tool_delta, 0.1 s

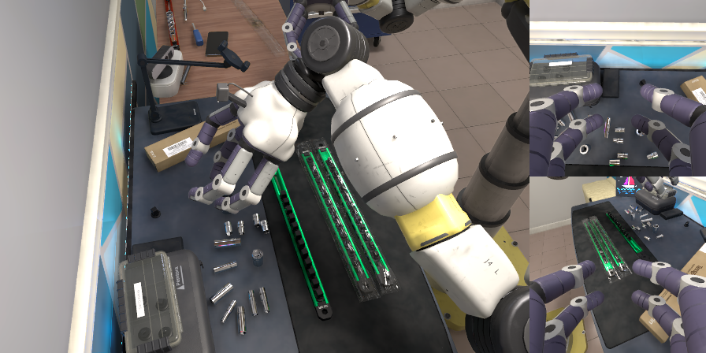R 121 605 929, -10 54 -84, -99 7 16, 61, tips 29 -49 235, 29 37 235, -29 37 235, -29 -37 235. L -121 597 514, -66 74 -15, -20 2 98, 62, tips 29 50 235, 29 -38 235, -29 -38 235, -29 37 235. Camera 784, -2 75 66, 100 2 0

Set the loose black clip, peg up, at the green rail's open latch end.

R496508524498490498479t500513500i500488500m500488500r500512500 L508524539505501493479t500487500i500512500m500512500r500488500
